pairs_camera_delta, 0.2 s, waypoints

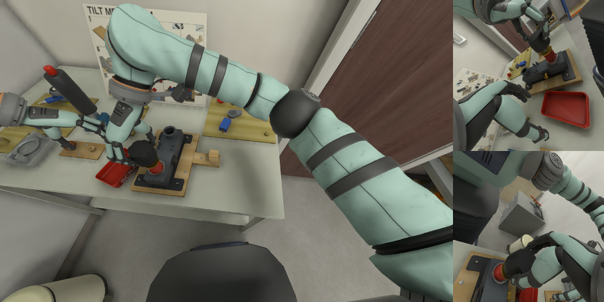R -189 1 335, -4 53 85, -59 67 -45, 46, tips 13 9 105, 20 67 105, 5 68 105. L -359 -26 393, -3 53 85, -88 40 -28, 65, tips 13 -1 105, 20 -78 106, 5 -78 105. Base. Head -6 42. Camera 440, 3 -53 -85

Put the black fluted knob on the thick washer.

R: position x=+2 y=+2 z=+4 rotation rx=-0.1 ry=+0.0 rz=+0.0 grip=-15 thumb thumb_x=+1 thumb_y=+18 thumb_z=-2 index index_x=-1 index_y=-8 index_z=-1 middle middle_x=+0 middle_y=-9 middle_z=-2 | L: position x=+0 y=+0 z=+0 rotation rx=-0.1 ry=+0.0 rz=+0.3 grip=+1 thumb thumb_x=+0 thumb_y=+0 thumb_z=+0 middle middle_x=+0 middle_y=+0 middle_z=+0 | base forward=+0 left=+0 turn_left=+0.0 | head pan=+0.1 tilt=+0.0
